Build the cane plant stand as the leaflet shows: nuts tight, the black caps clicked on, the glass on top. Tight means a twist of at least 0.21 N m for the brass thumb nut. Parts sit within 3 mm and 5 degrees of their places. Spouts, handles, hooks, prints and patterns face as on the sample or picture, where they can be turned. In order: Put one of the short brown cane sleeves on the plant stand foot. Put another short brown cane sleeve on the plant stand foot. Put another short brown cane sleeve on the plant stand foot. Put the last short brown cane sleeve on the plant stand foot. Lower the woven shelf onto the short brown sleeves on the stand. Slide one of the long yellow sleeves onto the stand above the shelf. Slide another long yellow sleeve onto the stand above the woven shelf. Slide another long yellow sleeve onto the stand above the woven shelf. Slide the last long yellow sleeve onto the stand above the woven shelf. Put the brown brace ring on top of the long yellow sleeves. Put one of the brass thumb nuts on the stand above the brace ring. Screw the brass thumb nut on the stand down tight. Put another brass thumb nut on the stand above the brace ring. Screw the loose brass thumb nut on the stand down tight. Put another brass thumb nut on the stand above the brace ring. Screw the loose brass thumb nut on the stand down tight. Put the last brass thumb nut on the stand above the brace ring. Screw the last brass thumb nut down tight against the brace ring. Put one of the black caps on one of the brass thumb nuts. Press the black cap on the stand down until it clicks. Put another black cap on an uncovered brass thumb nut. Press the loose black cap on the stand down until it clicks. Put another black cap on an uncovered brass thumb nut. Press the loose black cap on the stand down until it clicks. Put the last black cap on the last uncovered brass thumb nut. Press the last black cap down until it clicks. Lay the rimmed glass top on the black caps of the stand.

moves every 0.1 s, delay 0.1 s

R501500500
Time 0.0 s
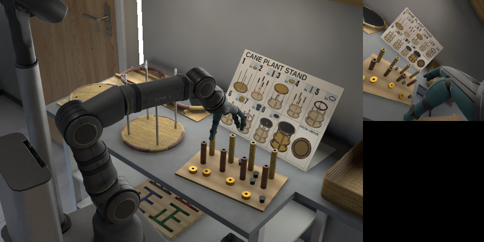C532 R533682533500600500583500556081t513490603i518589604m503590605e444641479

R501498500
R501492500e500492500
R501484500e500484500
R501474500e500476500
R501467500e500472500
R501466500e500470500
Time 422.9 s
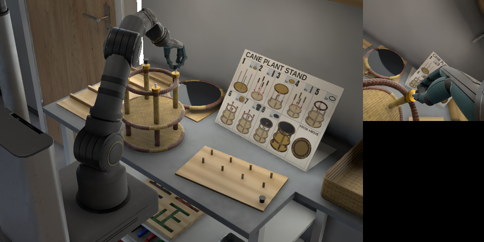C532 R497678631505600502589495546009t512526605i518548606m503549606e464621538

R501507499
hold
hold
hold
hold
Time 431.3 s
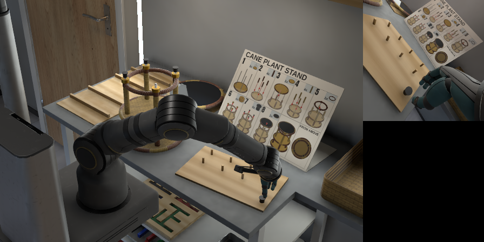C532 R566732530500600500547500588030t513518604i518561606m504561605e498639482

R500500500
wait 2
R495507503
R491513505500499500500
R490519506
R491520504
R495520503
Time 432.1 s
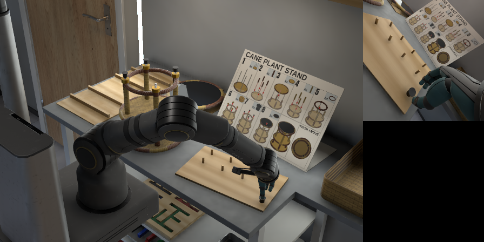C532 R565735531500600500547500588030t513518604i518561606m504561605e499640482

R497518501
R499513501
hold
hold
hold
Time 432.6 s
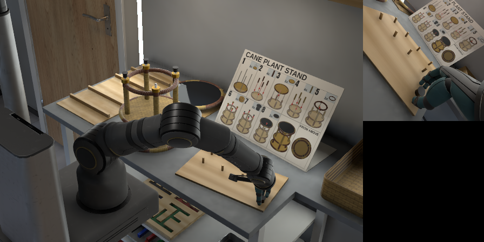C532 R563741531500600500546500589030t513518604i518561606m504561605e501643481

hold
Rt500502500i500496500m500497500
Rt500504500i500494500m500495500
Rt500504500i500494500
Rt500504500i500494500m500495500
Rt500504500i500494500m500495500
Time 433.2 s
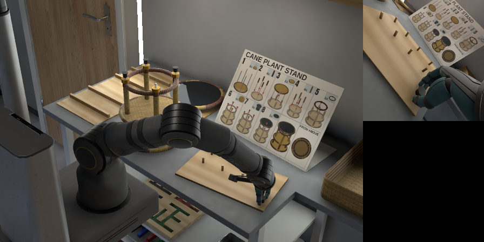C532 R563742531500600500546500589021t513521604i518555606m504556605e501643481

Rt500504500i500494500m500495500
Rt500504500i500493500m500495500
Rt500504500i500493499m500495500
Rt500499500i500497499m500495500
Rt500501500i500497499m500499500
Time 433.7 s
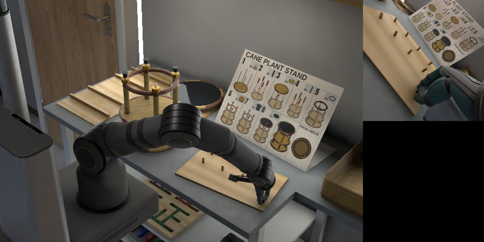C532 R563742531500600500546500589010t513525605i518547606m504549606e501643481

Rt500507498i499496499m500500499
hold
R500498500m500499499
R500490500t501505499
R500479500
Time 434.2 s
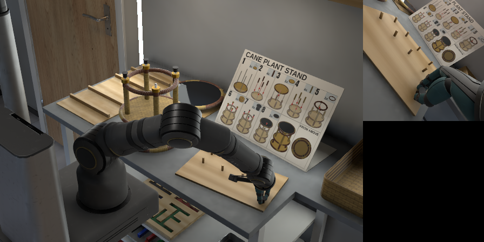C532 R563741531500600500546500589009t513526604i518547606m504549605e501643481

R500466501
R500456501
R500441501
R500426500
R500414500i500495499
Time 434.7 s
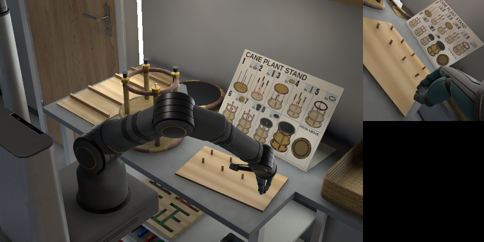C532 R563727531500600500547500589009t513526604i518547606m504549605e494633483

R500408500t500506499
R500406501i500495498
R500406501
R500408501
R499414501
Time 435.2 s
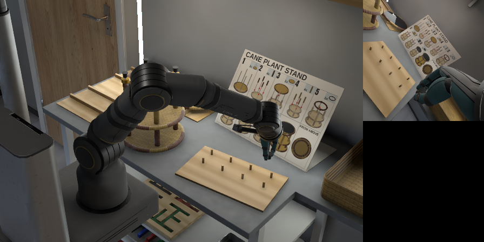C532 R563693531500600500547500588009t512526605i518545606m504549605e481620490

R499430500
R499448501
R500469500
R501484500
hold
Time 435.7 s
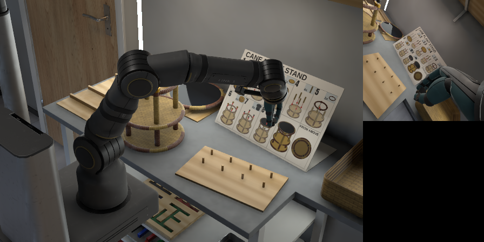C532 R563671531500600500546500589009t512526605i518545605m504549605e477617493

Rt502506498m500498499
hold
hold
hold
hold
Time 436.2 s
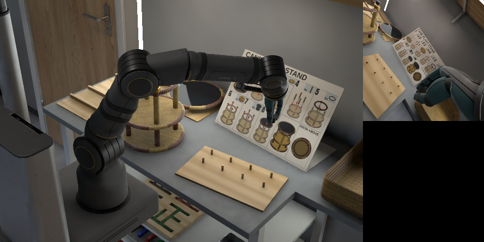C532 R563669531500600500547500589008t513526604i518545605m504549605e477617493

hold
R501501500
hold
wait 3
B501502500
B502507500
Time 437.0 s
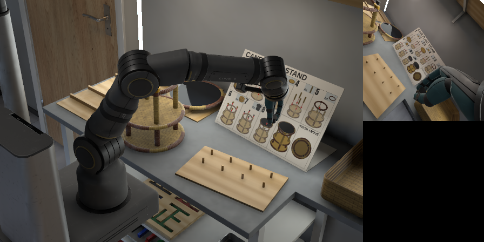C532 R563669531500600500547500589008t513526604i518545605m504549605e477617493

B504516500
R499499502499500500500t500506499i499497499 B506525500
B509534500
B511542500
B513549500
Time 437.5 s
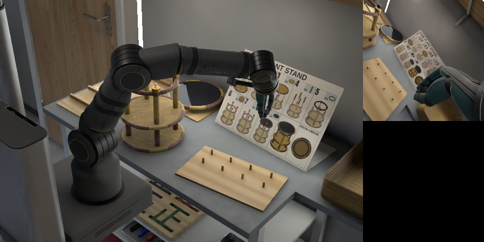C532 R556669543500600500547500589009t513526605i518546606m504549605e470617505

B514556500
B516561500
B517566500
B518569500
B518572500
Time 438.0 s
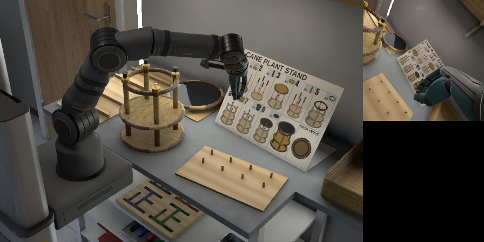C532 R539669570500600500547500589009t513526605i517546606m504549605e452617532

B519573500
B519574500
B519573500
B518571500
B518568500
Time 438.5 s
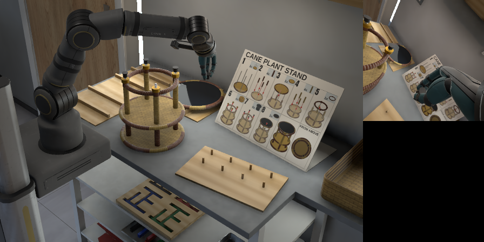C532 R518669602500600500547500589009t513526605i517546606m504549605e432617564

B517564500
B515559499
B513553499
B512546500
B510538500
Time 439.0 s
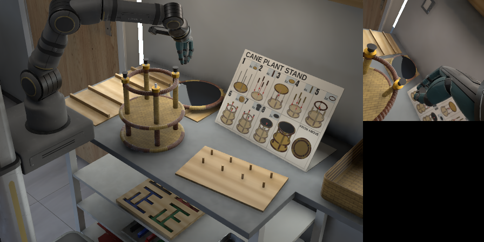C532 R502669627500600500547500588009t513526605i517546606m504549605e416617589

B508530500
B506522500
Rt499506498m500499500 B503513500
hold
hold
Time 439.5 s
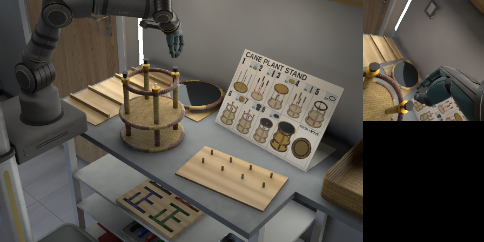C532 R496669636500600499547500588009t512526604i517546606m503549605e410617597

hold
hold
hold
hold
hold
R494500489500501500500
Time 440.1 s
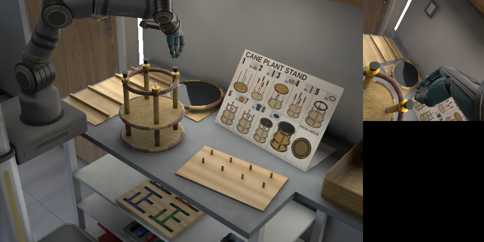C532 R497669635500600500547500588009t512526604i517546606m503549605e410617597

R487501476500502500500
R477503456500503500500t502506499m500497499
R469505441500505500500
R465511433500506500500
R464516434500506500500
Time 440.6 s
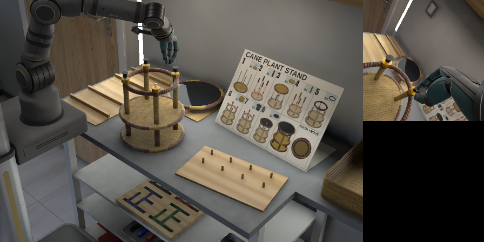C532 R490670622500600500550500587008t513526604i517546606m503549605e404614597

R470518445500505501500
R478517459
R487511476
hold
hold
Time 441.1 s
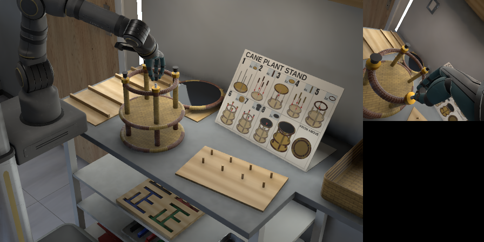C532 R480676604500600500554500584008t513526604i517546606m503549605e395612600

hold
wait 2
R501502501497500499500
R501504502495500498500
R501505502494500497500
R501506502495500498500
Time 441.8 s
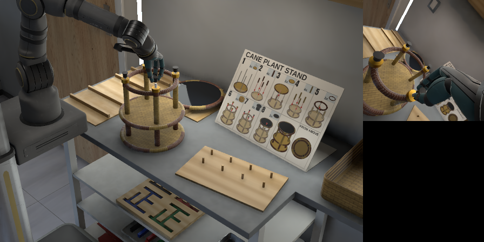C532 R480677604501600497554502584008t513526604i517546606m503549605e394611601

R501507501
R501508501
R501508501
R501508501
R500506500
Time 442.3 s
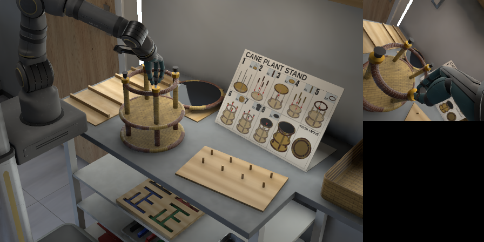C532 R480679604502600494554504584008t513526604i517546606m503549605e394611601

hold
hold
hold
Rt500504499i500497499m500498499
Rt500501500i500499500m500499500
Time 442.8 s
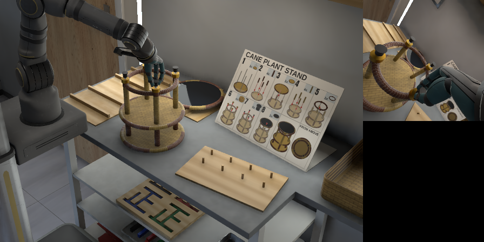C532 R480681604502600494554504584008t513526604i518546606m503549605e394611601

Rt500499500i500501500m500501500
Rt500499500i500501500
Rt500498500i500502500m500502500
Rt500497500i500503500m500503500
Rt500495500i500508500m500507500
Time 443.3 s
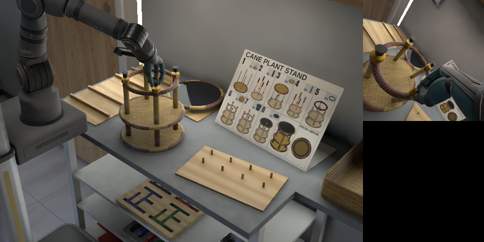C532 R480681604502600494554504584013t512524605i518548606m503551606e394611601

R501500501i500510500
Rt500499500i500507500
hold
R501499500
R501495500503500501500
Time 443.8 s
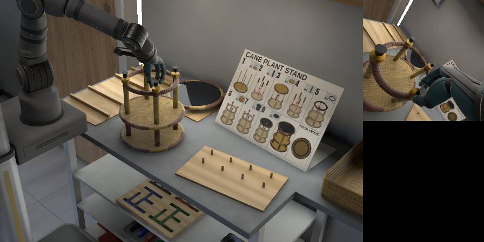C532 R480681604502600494554504584023t512521605i518557606m503557606e394611601

R501490499506500502500
R501486499507500502500
R500485499
R499488497
R498492495
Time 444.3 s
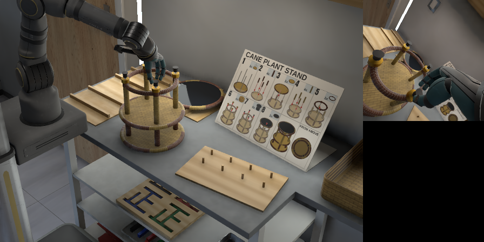C532 R480676604501600500554500584023t512521605i518557606m503557606e395612600

R497495492
R496498490
R496501491
R497504494
R499507497
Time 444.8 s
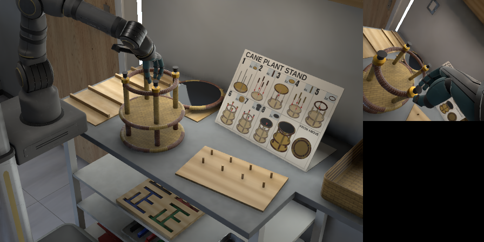C532 R479675601501600500554500584023t512521605i518557606m503557606e394611600

R500509499
R501511500
R500512500
R501514500
R501515499
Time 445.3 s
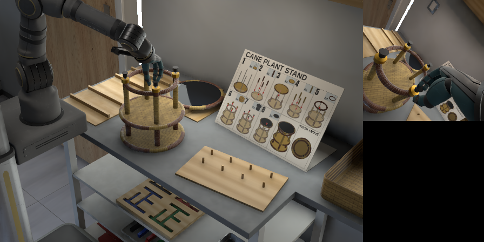C532 R479677601501600501554499584023t512521605i518557605m503557605e395611600

R501515499
Ri500501500m501501501
hold
R500514498m501502502
hold
Rm500503503
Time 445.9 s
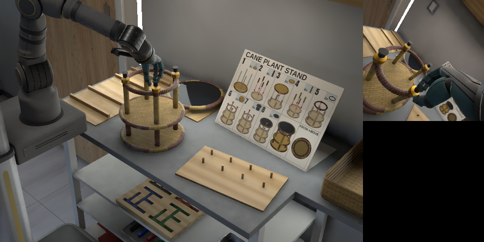C532 R479677601502600502554497584022t512521605i518556604m504556603e395612599

R500512498t500497500i500506502m501507504
R500503498t500494500i499510502m501511504
R500493501498499503500i499511502m501512504
R502485513496495504500i499510501m501511503
R505480530494488504500i499508500m500511502
R506481551491480504500i500499500m499502500
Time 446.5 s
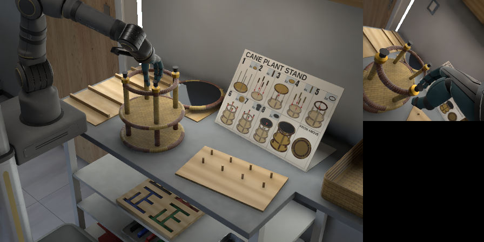C532 R479675602500600500552500585038t512516605i517567606m504567607e395612600

R507489568489473505500i501496500m499496499
R509498581487468505500m499494499e531509493
R510506588486466504500m500496499e542514494
R509512589486465502500i500499499m500498499e550519500
R509517590486465501500
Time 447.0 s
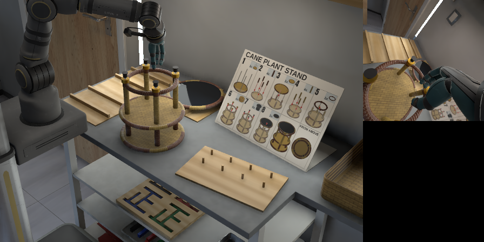C532 R482673627497599484518517597036t512515605i518564606m503564606e406615599

R508523589486465499500
R508528588485465498500
R507533586485465496500
R506538584486465495500
R505544580487465493500
